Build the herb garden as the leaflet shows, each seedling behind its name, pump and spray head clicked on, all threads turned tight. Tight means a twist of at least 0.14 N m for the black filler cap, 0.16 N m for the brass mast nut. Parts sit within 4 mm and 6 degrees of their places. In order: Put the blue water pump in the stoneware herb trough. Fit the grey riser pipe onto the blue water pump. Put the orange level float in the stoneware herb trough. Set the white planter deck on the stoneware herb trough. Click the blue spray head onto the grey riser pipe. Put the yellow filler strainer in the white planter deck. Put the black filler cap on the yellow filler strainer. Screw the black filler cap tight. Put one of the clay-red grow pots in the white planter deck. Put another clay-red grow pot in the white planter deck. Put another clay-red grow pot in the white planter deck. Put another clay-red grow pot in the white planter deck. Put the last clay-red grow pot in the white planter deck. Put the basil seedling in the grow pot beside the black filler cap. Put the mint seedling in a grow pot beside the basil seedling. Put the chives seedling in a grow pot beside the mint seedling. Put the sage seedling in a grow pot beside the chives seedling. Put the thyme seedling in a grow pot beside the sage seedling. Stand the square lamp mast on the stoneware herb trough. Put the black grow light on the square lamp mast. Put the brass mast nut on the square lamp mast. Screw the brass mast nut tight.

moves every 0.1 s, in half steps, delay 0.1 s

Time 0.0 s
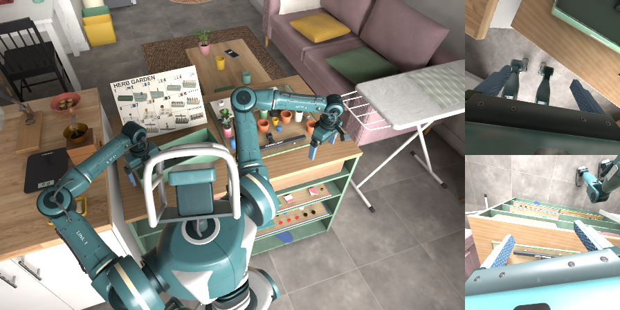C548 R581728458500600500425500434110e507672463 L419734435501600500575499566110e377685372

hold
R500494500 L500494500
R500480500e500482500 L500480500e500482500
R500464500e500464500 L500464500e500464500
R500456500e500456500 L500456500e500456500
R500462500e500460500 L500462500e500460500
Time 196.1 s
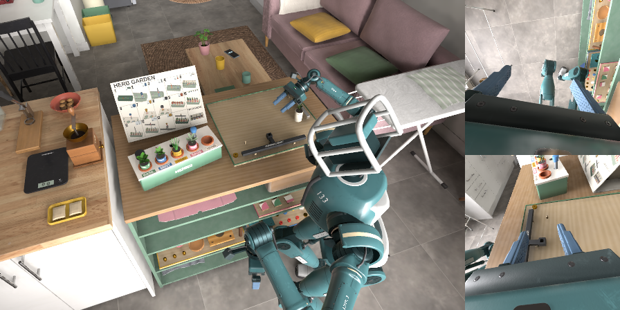C548 R553750550423550460453500589054e646745522 L514753353500600501503499600110e549716289

R612508569500502500500
R609516573500504500500
R605532572
R597546568500502500500
R576566556
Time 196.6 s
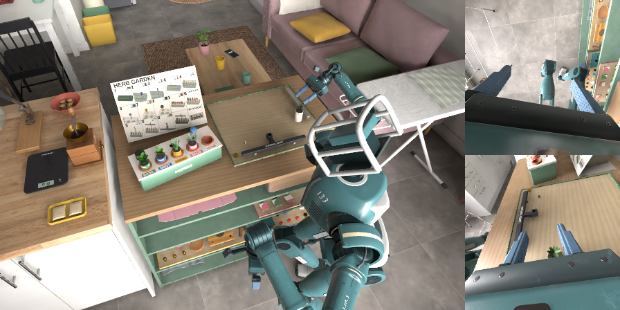C548 R585757570422549462456500590054e648744520 L514753353500600501503499600110e549716289

R554576541
R529568524
R510548511
R503524503
hold
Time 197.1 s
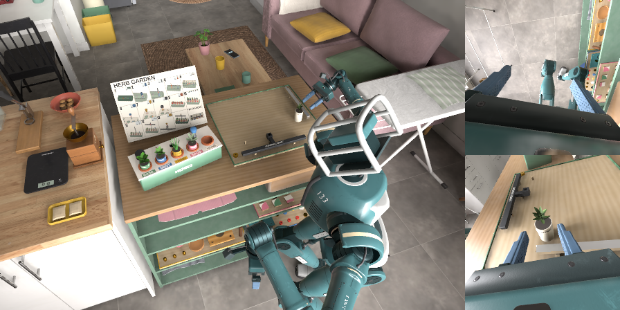C548 R592771576422550462456500590054e646748522 L514753353500600501503499600110e549716289

R500502500
hold
R497502499
R488508496
R476516491500502500500
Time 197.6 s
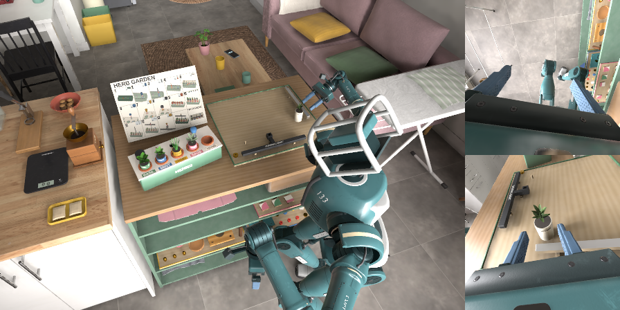C548 R591772576422550462456500590054e646749522 L514753353500600501503499600110e549716290

R466524486
R461526484
R465524484
R473518488
R485510493
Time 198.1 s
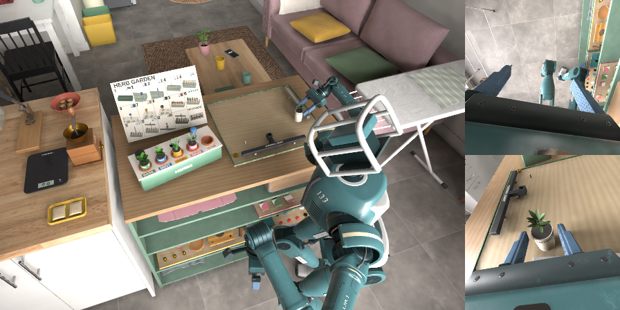C548 R583778572422550463457500590054e646752520 L514753353500600500503500600110e549716290

hold
hold
R500500500502500499496
hold
hold
R500500500500500500496
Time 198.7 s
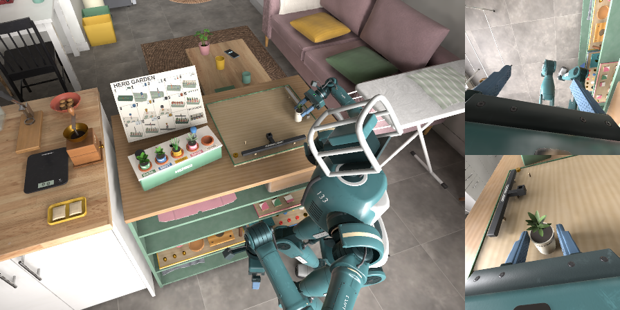C548 R581779571422550463457499590050e646753519 L514753353500600501503499600110e549716290

hold
R500500500500500500496
hold
R500500500500500500496
hold
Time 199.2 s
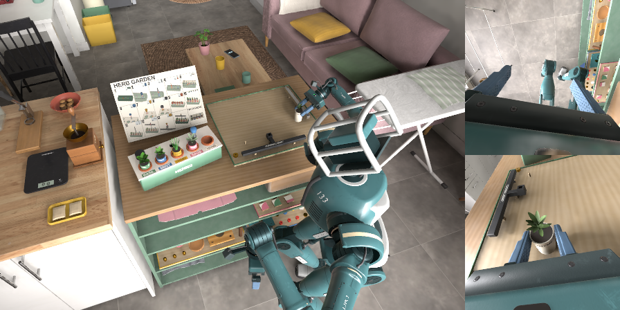C548 R581779571422551463457499590040e646753519 L514753353500600501503499600110e549716290

R500500500498500501496
hold
R500500500
hold
hold
R499482498
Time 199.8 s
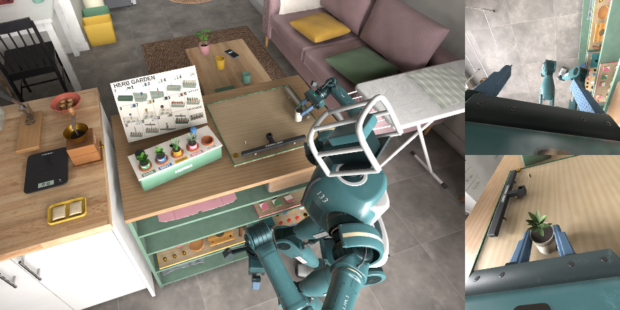C548 R581779571422550463457500590040e646753519 L514753353500600501503499600110e549716290

R492462496
R468448486
R440442472500498500500
R414446459
R399454452500498500500
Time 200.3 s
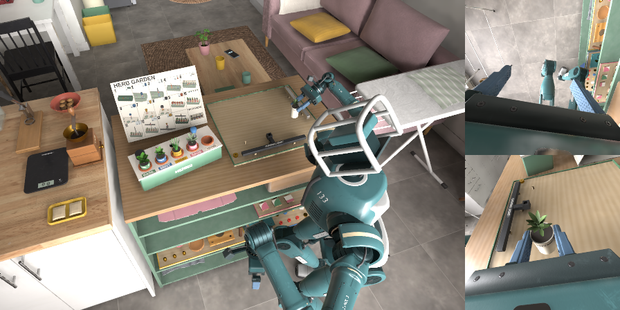C548 R570766566422550462456500590040e647749520 L514753353500600500503500600110e549716290

R391462446500496500500
R388468445500496500500
R389474447498496501500e469492534
R387478448e460494539
R386480446501496502500e453488543
